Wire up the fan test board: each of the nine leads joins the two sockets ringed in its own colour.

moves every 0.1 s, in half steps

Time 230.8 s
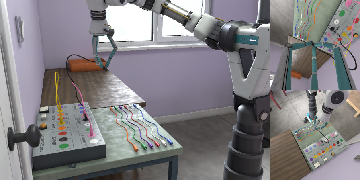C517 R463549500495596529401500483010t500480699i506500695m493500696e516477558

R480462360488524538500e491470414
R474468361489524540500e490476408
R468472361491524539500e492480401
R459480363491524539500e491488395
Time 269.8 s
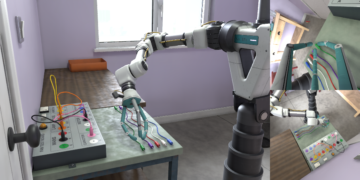C517 R503609454520565426483576562021t500484700i515508700m485508700e522533587

hold
hold
R511514500
R516532502499500498500
R518546501
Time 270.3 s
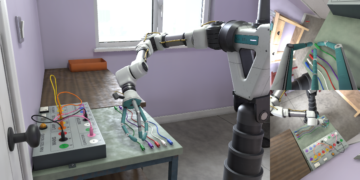C517 R504612454520565426483576562021t500484700i515508700m485508700e522534587

R512548501
R508534499
R504518498
Ri500501500m500501500
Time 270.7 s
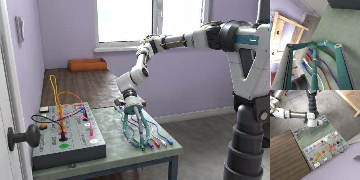C517 R505617454520564426483577562019t500484700i514506699m485506699e522537587

R504504498i500503501m500503501
hold
Ri501505501m500505501
Rt500497500i481492493m519492493
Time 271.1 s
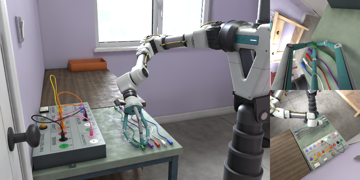C517 R505618454520564426483577562019t500484700i514505699m485505699e522537587

Ri476490490m524490490
hold
Rt500499500i484497494m517497494
Ri484500495m516500495
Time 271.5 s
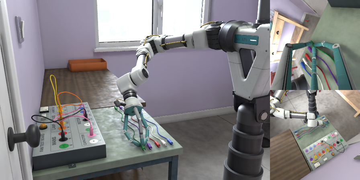C517 R505618454521564426483577562010t500481700i507499696m493499696e522537586

hold
Ri484499494m516499494
Ri484497494
Rm516498494
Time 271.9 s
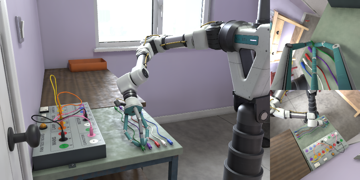C517 R505618454520564426483577562010t500480700i507500696m493500696e522537587

hold
hold
R502468499508496508500
R501442502515492513500
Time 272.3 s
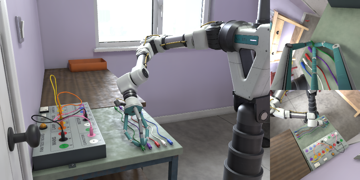C517 R505618454520565427483576562010t500480700i507500696m493500696e522537587

R497422503525486522500
R496424506531484526500e482442488
R491430508534482529500
R486436513534482529500
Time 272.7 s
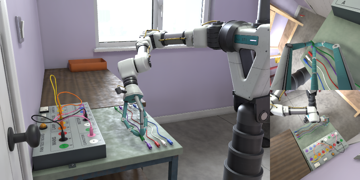C517 R504607456517577438469563571010t500480700i507500696m493500696e519528585

R480438515535482530500
R477442517535480530500
R472446515535480530500
R465450515537482530500
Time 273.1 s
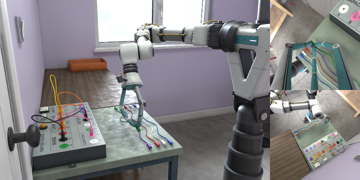C517 R500600459510588453454546576010t500480700i507500696m493500696e515520580

R462454512537482530500
R459456511537482530500
R458458508535482530500e475452443
R455462507535480530500e478450444
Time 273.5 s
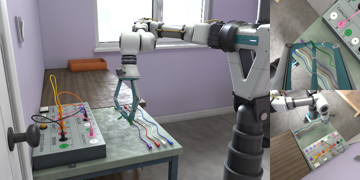C517 R492593463497597475439519577010t500480700i507500696m493500696e511513571

R453464503535482530500
R452468501535482530500
R452468499537482530500
R451470498537482530500
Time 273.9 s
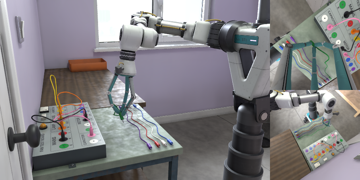C517 R483588465483598492430494572010t500480700i507500696m493500696e507506561

R453472497535480530500
R452472495535480530500
R451476493535480530500
R450476491535482530500e491472430
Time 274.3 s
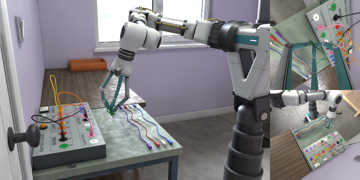C517 R474584466468594509426469560010t500480700i507500696m493500696e505501550

R449478489535482530500
R449478488535482530500
R449480488535482530500
R448486486534482529500
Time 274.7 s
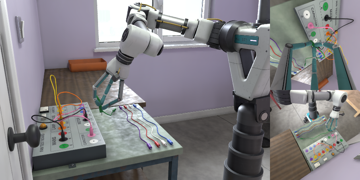C517 R465580465454586520427450547010t500480700i507500696m493500696e504497538

R448500486525486522500
R452516486515492515500
R467532490e493518479
R482544495
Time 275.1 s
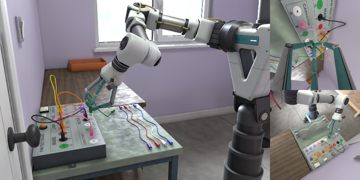C517 R456580464443577528431436534010t500480700i507500696m493500696e503498531

R495548498
R502546499
R502534499
R504520498
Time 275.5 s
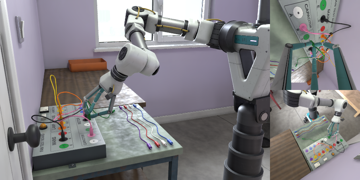C517 R454589463442576528431435533010t500480700i507500696m493500696e502502529

hold
hold
hold
hold
hold
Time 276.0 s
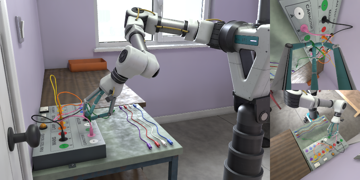C517 R454590463442576528431435534010t500480700i507500696m493500696e502503529

hold
hold
R502510499506500504500
R500522500512500508500
R500528500
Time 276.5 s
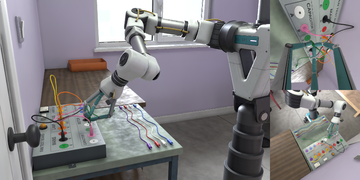C517 R454592464440574531433433531010t500480700i507500696m493500696e502504528

R501524497
R502518499
R504514500
R504512498
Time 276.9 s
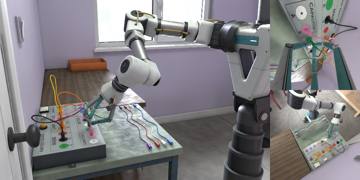C517 R454595464439573532434432530010t500480700i507500696m493500696e501507525

R505512498e499506494
R505514498e499506494
R506518499
R506520499
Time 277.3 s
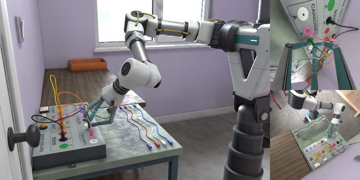C517 R455597464439573532434431530010t500480700i507501696m493501696e501507524

R506522499
R508524499
R510526498
R511530500
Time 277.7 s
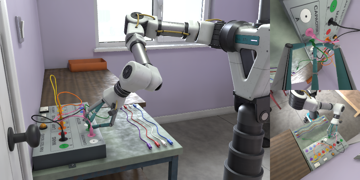C517 R455599463439572532434431530012t500480700i507505697m493505697e501509524

R509532500
R511530500i484490493m516492493
R511532500m516489493
R509532500i484489494m516490494
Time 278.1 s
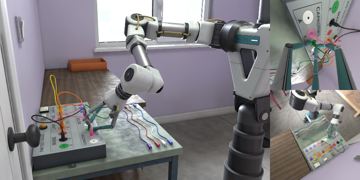C517 R456601463438572532435430530017t500480700i506509697m492509697e501510523

Rm517489493
hold
hold
hold
R503510501t500502500i505494502m495495502
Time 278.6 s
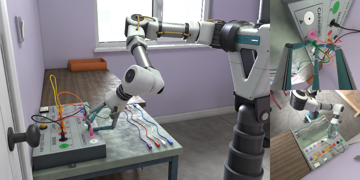C517 R456601463438571532435430530020t500480700i506513697m492512697e501511522

R502498499t500507498i499490500m501492500e501490502
R502492499t500508498i498490499m502491499
R502490499t500500501i507497501m495496501
R510486498501500497500i509498502m494497502
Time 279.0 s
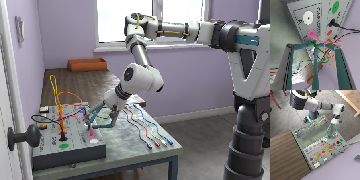C517 R456601463439572532434431530013t500487698i507510698m490510698e501509522

R513474494501498497500t500497501i510498502m494498502
R511436495503494492500i504499501m498500501
R507400497506486484500i499500500m501501500e509436526
R503374501510480474500
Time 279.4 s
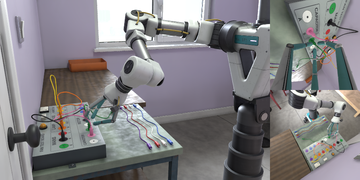C517 R458593462441574531431433527022t500484699i516508700m485508700e501505524

R502364504514474468500
R501362506516470462500
R500362511515468460500e523426538
R501364517515468460500e525430537
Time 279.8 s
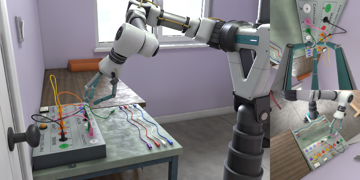C517 R458573463451582529416446510021t500484699i515508700m485508700e505492530

R502368530515468460500
R506376548515468460500
R507388567515468460500
R511410589516468462500
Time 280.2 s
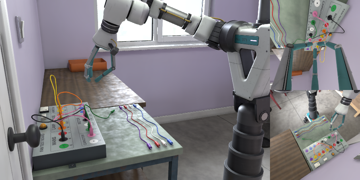C517 R459555468463588529407463493021t500484699i514508700m485508700e509483538

R514432605516468462500e521480572
R517456617516468462500e529472577
R516476622515468460500e531474576
R518492625517470460500e533474571
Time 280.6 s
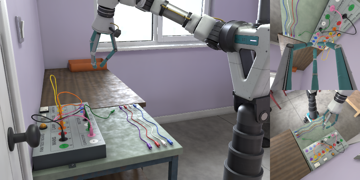C517 R462545487478592531405487472021t500484699i514508700m485508700e513478550

R518506625518470461500e528490569
R517518624516468462500e521506567
R516530622516468462500
R516542620515468460500
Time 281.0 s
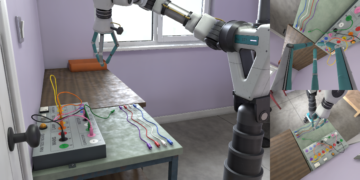C517 R465547508492593536411510456021t500484699i514508700m485508700e517478561

R516554615517468460500
R515568605518468461500
R515580594516468462500e495548533
R513596579516470462500e488548516
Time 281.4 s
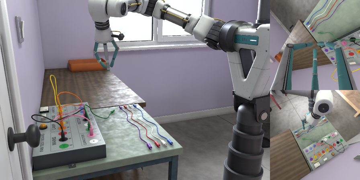C517 R468557526505590544425532443021t500484699i514508700m485508700e517485569

R511606565516470462500
R508618547516468462500
R506624533516468462500
R504630520516468462500
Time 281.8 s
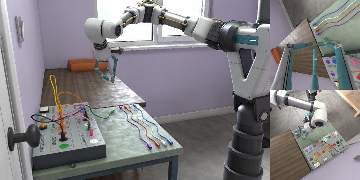C517 R469572535514584552441549436021t500484699i514508700m485508700e514493568

R503632512516468462500e457566442
R502634505516468462500e457572432
R503630501515470465500e459574426
R504618498510476474500e467574440
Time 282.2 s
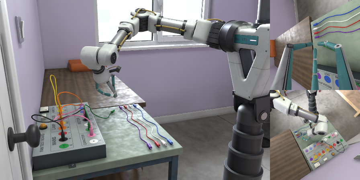C517 R470596538522574564468567433021t500484699i514508700m485508700e507504558

R504598498506486484500e480560459
R504566500
R504534500
R502514499
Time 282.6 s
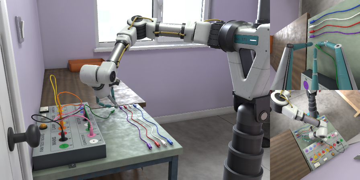C517 R470609539523570567478571433021t500484699i514508700m485508700e504512553

hold
hold
hold
hold
R494514496507498497500
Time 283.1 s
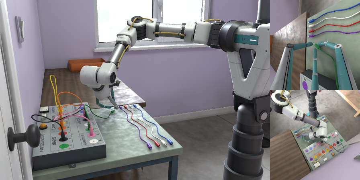C517 R470609538523571567477571433021t500484699i514508700m485508700e504512552

R487532495515498495500
R487548495517498495500
R492548497
R500534500
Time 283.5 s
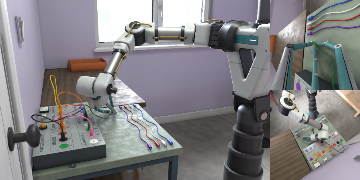C517 R468616538524564573480576439021t500484699i514508700m485508700e502518545

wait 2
R502502499
Ri500503500
Rm499503500
Rt500496500i477489490m523489490
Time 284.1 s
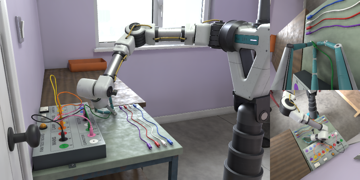C517 R468617538524564573480577439019t500484699i515506699m486506699e502520544

hold
Ri482491492
Ri485499495m514499495
Ri486501496m513501496
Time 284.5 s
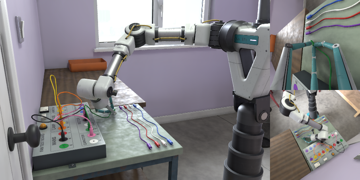C517 R468618538524564573480577439010t500480699i507499696m494498695e502520544

hold
Ri486499495
Ri486498495
Rm512499496
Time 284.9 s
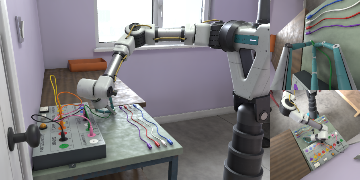C517 R468618538524564573480576439010t500480699i507501696m494500696e502520544

hold
hold
R503452497497506508500
R506408493494512516500e511438539
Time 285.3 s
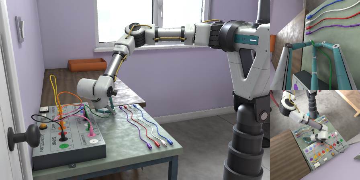C517 R468617538524565572479576439010t500480699i507501696m494500696e502519544

R508370488490520526500e519414559
R513360481486524532500
R513358470485528535500
R515362459485530535500e528420544
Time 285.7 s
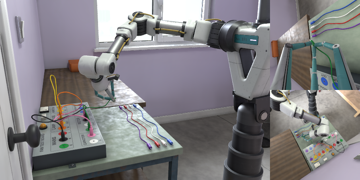C517 R469597535521573565461567437010t500480699i507500696m494500696e505505555

R516366447486530537500e526424530
R518370436486530537500e525426517
R520378426486530537500
R520384417485530535500
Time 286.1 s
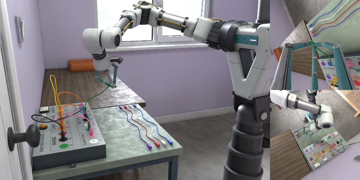C517 R470577526514582556438551441010t500480699i507500696m494500696e510493559

R517394405485530535500e516440482
R514402398485530535500e519424463
R511410390486530537500e520420450
R507416386484530538500e517430444
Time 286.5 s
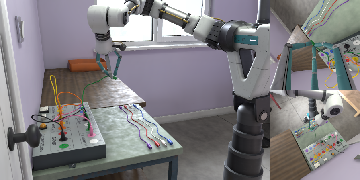C517 R472562510506588547421533449010t500480699i507500696m494500696e513481554

R502426381484530538500e511446441
R496434377484530538500e509456435
R492442372484530538500
R488448372484528538500
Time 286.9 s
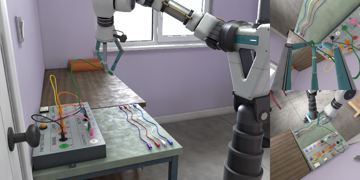C517 R470551490494592539408511461010t500480699i507500696m494500696e515472543

R480454371484528538500
R474460372484528538500e504480411
R465468371484530538500e506486404
R459474372484530538500e506492399
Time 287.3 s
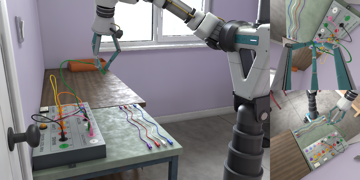C517 R465545469481592534403489476010t500480699i507500696m494500696e515469529

R451482373484528538500e504504395
R445490375484528538500e499522398
R439504381484528538500
R433518387484528538500
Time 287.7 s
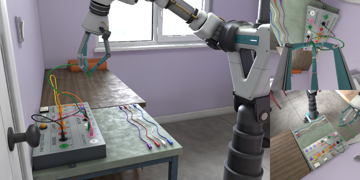C517 R455543449468590530405468494010t500480699i507500696m494500696e516470512

R430542400485528540500
R434564413485528540500
R446592436483528540500
R461614456483528540500e487562451
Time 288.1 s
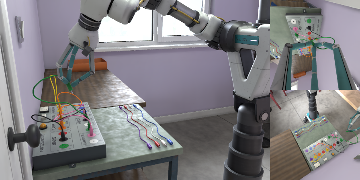C517 R445550436456585529413452510010t500480699i507500696m494500696e515479497

R478630475485528540500e487562464
R492634486486526537500e488560468
R500624491488518527500e481568478
R503604497492512517500e483564490
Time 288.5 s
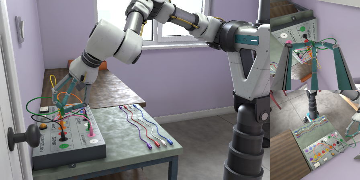C517 R439572432443576531429436528010t500480699i507500696m494500696e513489492

R504582498
R504566498
R504556498
R502548499e485554506
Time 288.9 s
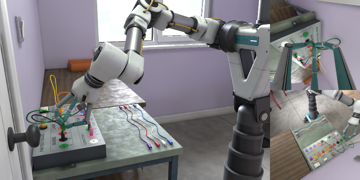C517 R439584431442575531432434531010t500480699i507500696m494500696e511497490

R503536501e485548506
Re489536509
R502508499
hold
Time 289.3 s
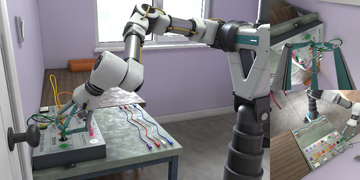C517 R439589432442575531432434531010t500480699i507500696m494500696e509502492

hold
hold
hold
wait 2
R500512500499500503500
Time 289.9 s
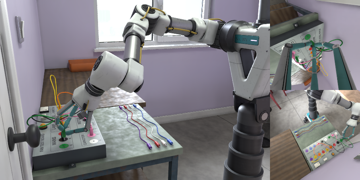C517 R439589431442575531432434531010t500480699i507500696m494500696e509502492

R499524503498500505500
R499530503
R501524502
R502518499
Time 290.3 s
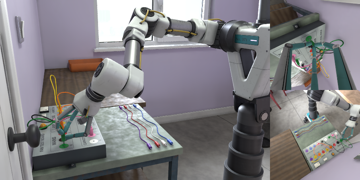C517 R439594432440574530433433532010t500480699i507500696m494500696e508505492

R502512499
R504512498
R504512498
R505514498
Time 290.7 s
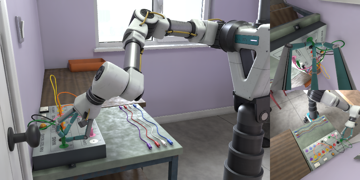C517 R439596432440574530433433532010t500480699i507501696m494500696e508507491

R505516498
R508520499
R508524499
R510524498
